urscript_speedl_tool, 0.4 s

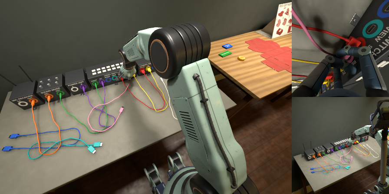R -121 546 590, -16 92 35, -36 -39 85, 17, tips 0 29 102, 8 -7 125, -8 -7 125. Base. Camera 589, 0 79 61, 100 0 0

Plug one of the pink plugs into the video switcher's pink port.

speedl(in_tool([-0.001, -0.027, -0.012, 0.00, 0.00, 0.00]), a=5)
rq_move(255)
set_thumb([0.000, 0.000, 0.000])
set_index([0.000, 0.000, 0.000])
set_middle([0.000, 0.000, 0.000])
set_base([0.001, 0.000, 0.000])
